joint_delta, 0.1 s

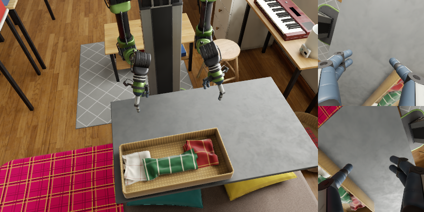R joints -13 -9 135 -24 -91 -150, 438 -187 135, 0 0 -100, -91 42 0, 86, tips 0 -52 145, 12 51 146, -12 50 146. L joints -12 -9 135 -23 -91 -150, 438 193 133, 0 0 -100, 91 42 0, 86, tips 0 52 146, 12 -51 147, -12 -51 147. Torso joints 606. Base. Camera 1277 -170 1115, -63 5 -78, 15 99 -5

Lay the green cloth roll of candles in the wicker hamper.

done
